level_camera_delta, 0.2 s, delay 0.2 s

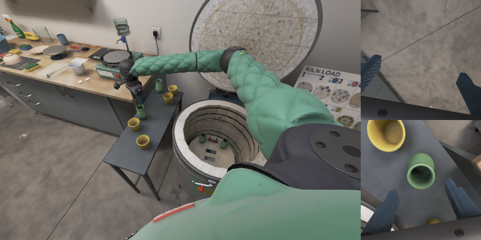R -258 581 642, 0 100 0, -70 0 71, 66. L -861 214 37, 0 100 0, -87 0 -50, 110. Base. Head -30 50. Camera 1266, 1 77 64, 100 -1 0

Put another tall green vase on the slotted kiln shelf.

R501520500500500500508 L501500500500500500500 B500500500
